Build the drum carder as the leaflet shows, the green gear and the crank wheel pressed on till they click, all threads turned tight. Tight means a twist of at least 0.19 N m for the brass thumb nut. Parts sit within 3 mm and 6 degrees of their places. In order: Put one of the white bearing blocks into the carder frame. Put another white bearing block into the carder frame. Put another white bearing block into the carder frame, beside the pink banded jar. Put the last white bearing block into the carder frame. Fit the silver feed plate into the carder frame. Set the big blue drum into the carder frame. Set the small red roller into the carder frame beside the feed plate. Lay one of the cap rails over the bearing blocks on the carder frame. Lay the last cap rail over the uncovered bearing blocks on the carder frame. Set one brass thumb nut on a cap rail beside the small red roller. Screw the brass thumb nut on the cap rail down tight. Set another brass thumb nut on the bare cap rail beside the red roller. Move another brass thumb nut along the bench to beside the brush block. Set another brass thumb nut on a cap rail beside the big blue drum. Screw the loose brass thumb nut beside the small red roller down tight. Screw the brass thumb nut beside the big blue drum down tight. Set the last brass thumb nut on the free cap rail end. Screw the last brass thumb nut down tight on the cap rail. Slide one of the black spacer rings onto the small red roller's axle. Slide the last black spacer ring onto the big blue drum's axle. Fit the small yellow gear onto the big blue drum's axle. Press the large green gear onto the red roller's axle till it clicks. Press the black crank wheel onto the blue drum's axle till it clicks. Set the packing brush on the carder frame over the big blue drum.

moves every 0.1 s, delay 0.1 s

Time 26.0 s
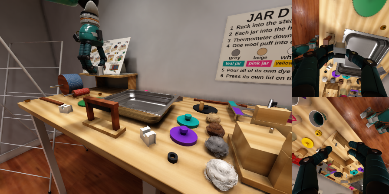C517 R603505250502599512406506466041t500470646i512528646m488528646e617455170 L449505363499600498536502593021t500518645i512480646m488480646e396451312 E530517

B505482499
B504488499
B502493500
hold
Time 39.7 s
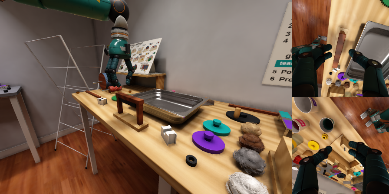C517 R604505220505599511400506494041t500470646i512528646m488528646e594455140 L468517365499600497556503583042t500530645i512471646m488471646e405451331 E546517

L461503539
L462503538501498500500
L461503538501498500500
L462504537501498500500
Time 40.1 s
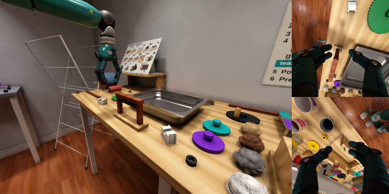C517 R604505220505599511400506494041t500470646i512528646m488528646e594455140 L454518380499600497554504584042t500530645i512471646m488471646e402452329 E546517

L464507536501498500500
L467510534501498500500
L471515530500498500500
L479527522
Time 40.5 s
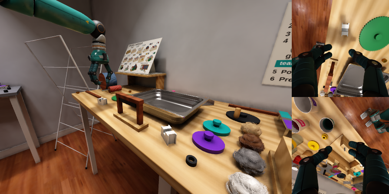C517 R604505220505599511400506494041t500470646i512528646m488528646e594455140 L439523394499600496551504586042t500530645i512471646m488471646e404455331 E546517

L488536512501499501500
L495532505
L498521502
L500511500
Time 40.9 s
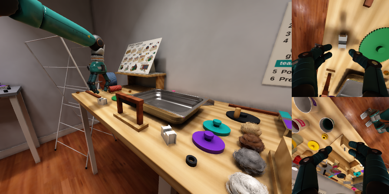C517 R604505220505599511400506494041t500470646i512528646m488528646e594455140 L435535398498600497551503586042t500530645i512471646m488471646e406459333 E546517

hold
L501501500
hold
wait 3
L498509503e504501502
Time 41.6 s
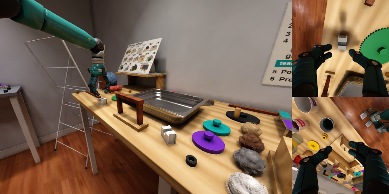C517 R604505220505599511400506494041t500470646i512528646m488528646e594455140 L436536398498600497551503586042t500530645i512471646m488471646e406459334 E546517

L496518506e507505504
L497522505
L498521503
L499520501
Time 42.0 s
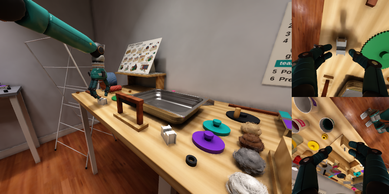C517 R604505220505599511400506494041t500470646i512528646m488528646e594455140 L434544399498600497551503586042t500530645i512471646m488471646e409462335 E546517

L500518500
L500512500
hold
hold
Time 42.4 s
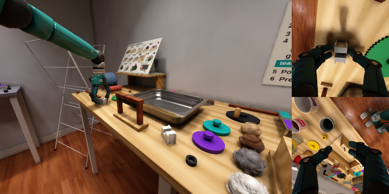C517 R604505220505599511400506494041t500470646i512528646m488528646e594455140 L434550400498600497551503586042t500530645i512471646m488471646e410465336 E546517

hold
Lt500495500i500504500m500504500
hold
hold
Lt500495501i500504501m500504501
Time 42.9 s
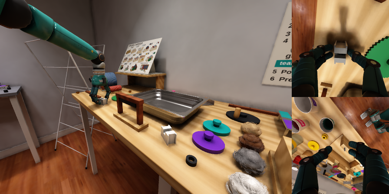C517 R604505220505599511400506494041t500470646i512528646m488528646e594455140 L434550400498600497551503586034t500526645i512474646m488474646e410465336 E546517

Lt500496501m500504501
Lt500495500i500504500m500504500
Lt500494500i500505500m500505500
Lt500494500i500505500m500505500
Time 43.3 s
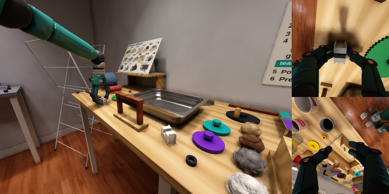C517 R604505220505599511400506494041t500470646i512528646m488528646e594455140 L434550400498600497551503586025t500520646i512478647m488478647e410465336 E546517

Lt500499500i500501500m500501500
Lt500488495i500508497m500509497
Lt500477488i500517493m500517493
Lt500468482i500524489m500524489
Lt500470484i500524490m500524490
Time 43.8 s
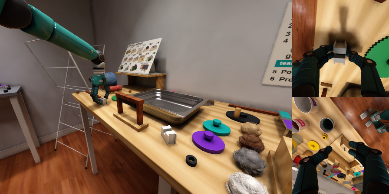C517 R604505220505599511400506494041t500470646i512528646m488528646e594455140 L434550400498600497551503586022t500518645i512479646m488480646e410465336 E546517

Lm500525490
hold
Li500524490
hold
E493500
E472500
E440500
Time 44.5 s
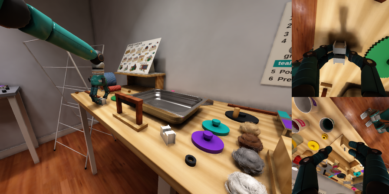C517 R604505224505599511401506491041t500470646i512528646m488528646e597455143 L429550397498600497548503588021t500518645i512480646m488480646e406465333 E544517

E406500
E378500
E360500
E355500
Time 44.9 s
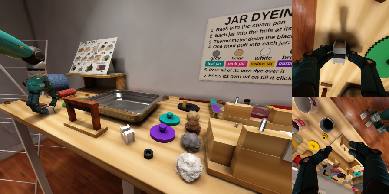C517 R597505272500599512415506447041t500470646i512528646m488528646e627455197 L363550350500600497504503600021t500518645i512480646m488480646e371465282 E518517

E362500
E382500
E413500
E449500
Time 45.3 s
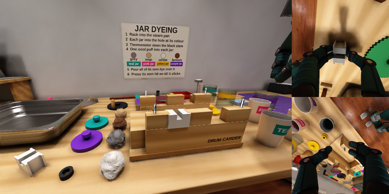C517 R563505318493599510454506411041t500470646i512528646m488528646e627455268 L322550264501600497452503588021t500518645i512480646m488480646e364465211 E487517

hold
hold
hold
hold
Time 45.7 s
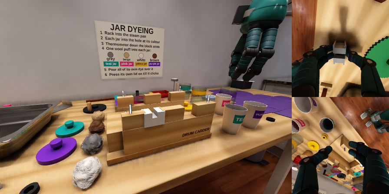C517 R555505323492599510461506408041t500470646i512528646m488528646e624455279 L320550250502600497445503584021t500518645i512480646m488480646e366465200 E482517

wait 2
R512500517499502499500 L500485500
R523500534498503499500 L500468500
R528500541498504499500 L501455501
R529500541498504499500 L504452502
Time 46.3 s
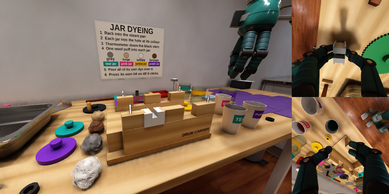C517 R562505332494599508459504409041t500470646i512529646m488529646e623457281 L320541250501600497445503584021t500518645i512480646m488480646e366460197 E482517

R528499541498504498500 L508455502500501500500
R526499538498503498500 L515461504
R515500523499502499500 L523469507500501499500
R505500508 L531476510500501499500
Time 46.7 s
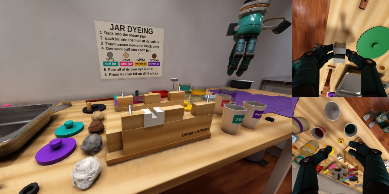C517 R574505348496600504454501411041t500470646i512529646m488529646e619460286 L326521252502600498446503584021t500518645i512480646m488480646e368454192 E482517

L538484513500502500500
L545491515499502500500
L549495517
L550497518500502499500
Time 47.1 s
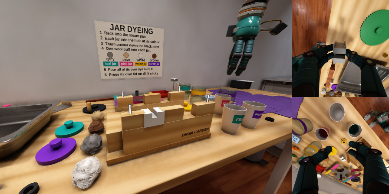C517 R574505349496600505454502411041t500470646i512529646m488529646e619460286 L342516257501600497448503585021t500517645i512480646m488480646e369451190 E482517

L552497518
L552497517500502500500
L552497518500502500500e499497514
L550497518500502499500e499497517
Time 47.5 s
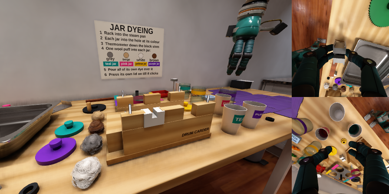C517 R574505349496600505454502411041t500470646i512529646m488529646e619460286 L364515265501600497450503587021t500517645i512480646m488480646e368451193 E482517

L550497518500502499500e500499521
L551499517499502499500
L551495517500502500500
L552498517
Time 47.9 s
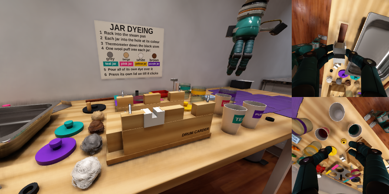C517 R574505349496600505454502411041t500470646i512529646m488529646e619460286 L386514273501600497453503588021t500517645i512480646m488480646e369451203 E482517

L551497518500502500500
L551496518e507498537
L551497518500502499500
L551497518
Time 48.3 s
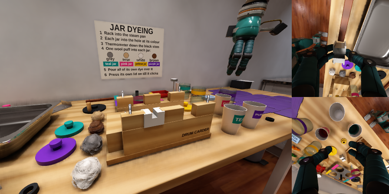C517 R574505349496600505454502411041t500470646i512529646m488529646e619460286 L409512280501600497455503589021t500517645i512480646m488480646e372451219 E482517

L551497518500502500500
L551497518500502500500
L551497518500502500500
L551497518e527496541
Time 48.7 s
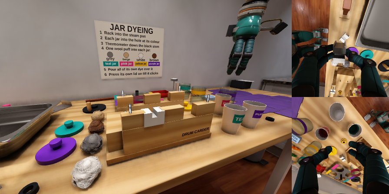C517 R574505349496600505454502411041t500470646i512529646m488529646e619460286 L431511288501600497457503590021t500517645i512480646m488480646e380451238 E482517

L551497518500502500500
L551497517
L551498517500502499500
L551497518501502499500
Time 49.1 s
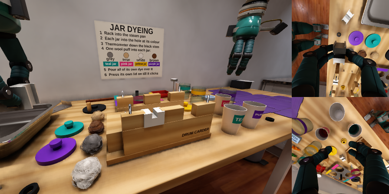C517 R574505349496600505454502411041t500470646i512529646m488529646e619460286 L453510295500600497460503591021t500517645i512480646m488480646e395450255 E482517

L552498518501502500500t500472486i500525490m500525489
L552498518500502500500
L552499518
L551499518501502499500
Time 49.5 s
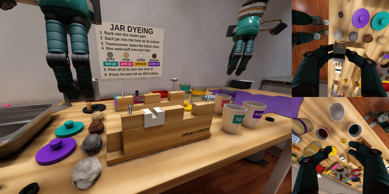C517 R574505349496600505454502411041t500470646i512529646m488529646e619460286 L478509304500600496462503593021t500518645i512480646m488480646e414450268 E482517

L551500518
L551500518501502500500
L552500518500502500500
L552500518500502500500
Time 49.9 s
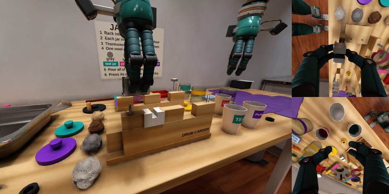C517 R574505349496600505454502411041t500470646i512529646m488529646e619460286 L498509311500600497465503594021t500518645i512480646m488480646e437451275 E482517

L550501517
L548503517501502499500
L542510515
L533517512
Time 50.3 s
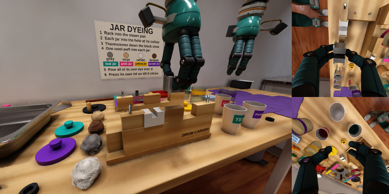C517 R574505349496600505454502411041t500470646i512529646m488529646e619460286 L521511319500600497468503595021t500518645i512480646m488480646e462454275 E482517

L518519507
R500500500 L506516503
L499511502
L499505500
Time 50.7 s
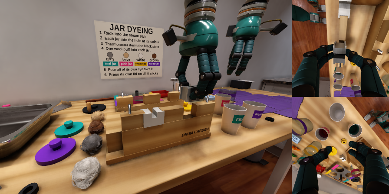C517 R574505349496600505454502411041t500470646i512529646m488529646e619460286 L526518320501600497468503595021t500518645i512480646m488480646e468459274 E482517

L500501500
hold
L500500500500501500500
hold
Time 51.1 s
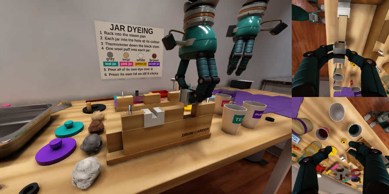C517 R574505349496600505454502411041t500470646i512529646m488529646e619460286 L526518320501600497468503595021t500518645i512480646m488480646e468459274 E482517

hold
L499501501499500499500
L498503502499501498500
hold
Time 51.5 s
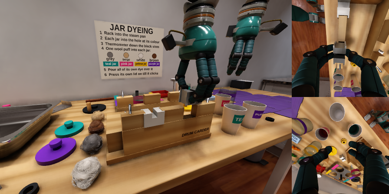C517 R574505349496600505454502411041t500470646i512529646m488529646e619460286 L525519321501600497469504595021t500518645i512480646m488480646e467460274 E482517

hold
hold
hold
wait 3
L500502500
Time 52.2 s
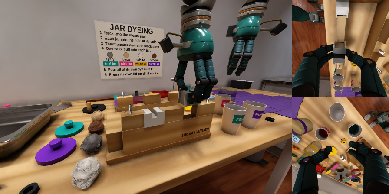C517 R574505349496600505454502411041t500470646i512529646m488529646e619460286 L525519321502600497469504595021t500518645i512480646m488480646e467460274 E482517

L500505500
L500506500
L500505500
L500503500
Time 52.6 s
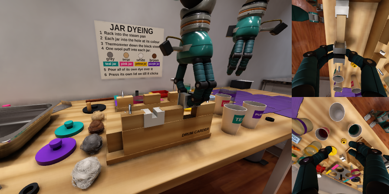C517 R574505349496600505454502411041t500470646i512529646m488529646e619460286 L525522321502600497469504595021t500518645i512480646m488480646e467461275 E482517

hold
hold
L500506500
L500512500
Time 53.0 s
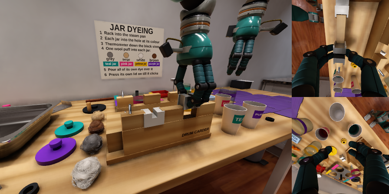C517 R574505349496600505454502411041t500470646i512529646m488529646e619460286 L525523321502600497469504595021t500518645i512480646m488480646e467462275 E482517

L500515500
L500514500
L500511500
L500507500
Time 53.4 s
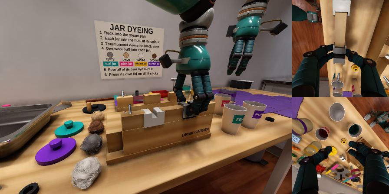C517 R574505349496600505454502411041t500470646i512529646m488529646e619460286 L525528321502600496469504595021t500518645i512480646m488480646e467465275 E482517

L500503500
hold
hold
E502500
E517500
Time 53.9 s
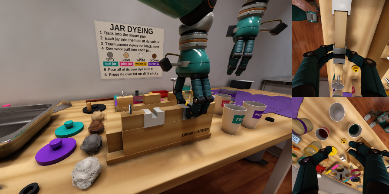C517 R574505349496600505454502411041t500470646i512529646m488529646e619460286 L525529321502600497469504595021t500518645i512480646m488480646e467465275 E482517

E546500
E581500
E611500
E630500
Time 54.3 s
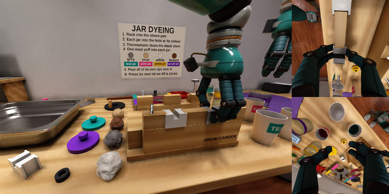C517 R609505315498600506426502433041t500470646i512529646m488529646e630460241 L554529306501600496504504600021t500518645i512480646m488480646e483465283 E502517

E635500
E625500
E600500
E565500
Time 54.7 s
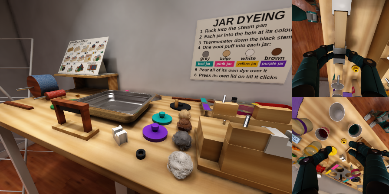C517 R634505255501600506404502474041t500470646i512529646m488529646e619460180 L581529272499600496549504587021t500518645i512480646m488480646e508465284 E529517

hold
hold
hold
hold
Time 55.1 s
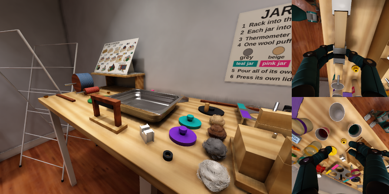C517 R636505240501600506401502485041t500470646i512529646m488529646e612460166 L585529262499600496559504581021t500518645i512480646m488480646e513465282 E536517

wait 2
Lt500476489i500522491m500522491
Lt500490496i500509497m500510497
Lt500501500i500499500m500499500
L500499500t500502500i500498500m500498500
L501488501t500502500i500497500m500497500
L500476501t500503500i500496500m500496500
L493467505501501500500t500510500i500492500m500492500
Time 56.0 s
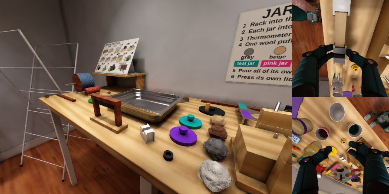C517 R636505239501600506401502485041t500470646i512529646m488529646e612460166 L585522263499600496559504581029t500522645i512476646m488476646e513462282 E536517

L485467510501502500500t500509500m500494500
L477473517502504500500i500497500
L470482522502505499500m500499500
L463489526503506499500
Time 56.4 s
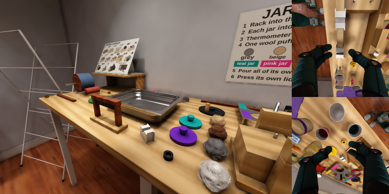C517 R636505239501600506401502485041t500470646i512529646m488529646e612460166 L576512269500600499563501578042t500530645i512471646m488471646e506454294 E536517

L458494529503507500500
L455497532504508500500
L454500533504508500500
L454500532504508500500
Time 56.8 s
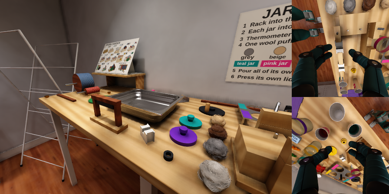C517 R636505239501600506401502485041t500470646i512529646m488529646e612460166 L557511283501600505571496570042t500530645i512471646m488471646e489450312 E536517

L454501532504508500500
L455502532504508500500
L455503532504507500500
L455504532504507500500
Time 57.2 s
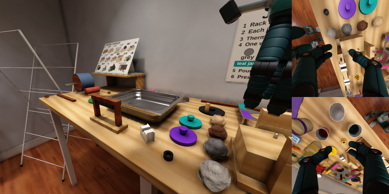C517 R636505239501600506401502485041t500470646i512529646m488529646e612460166 L538511297503599511578491561042t500530645i512471646m488471646e469449324 E536517

L455506532504508501500e451498516
L455507532504508501500e449499512
L455508532504507501500e449502509
L457509531504507500500e449503505
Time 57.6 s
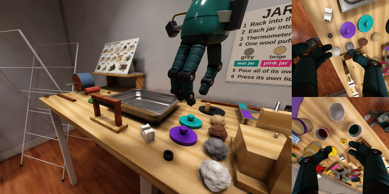C517 R636505239501600506401502485041t500470646i512529646m488529646e612460166 L516514313505598517586487550042t500530645i512471646m488471646e447449330 E536517

L459514529504507501500
L462516527504507501500
L467522523504506500500
L477532516503504500500
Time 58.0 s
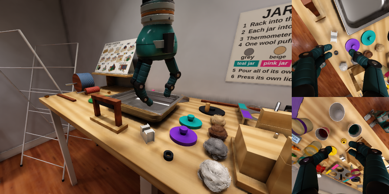C517 R636505239501600506401502485041t500470646i512529646m488529646e612460166 L501523324507597522590485541042t500530645i512471646m488471646e427452330 E536517

L489540509502503500500
L496535504
L499522501
L500510500
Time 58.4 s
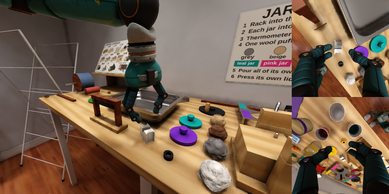C517 R636505239501600506401502485041t500470646i512529646m488529646e612460166 L499535325507597523591484539042t500530645i512471646m488471646e425459331 E536517

L500505500e503499500
hold
L501500500
hold
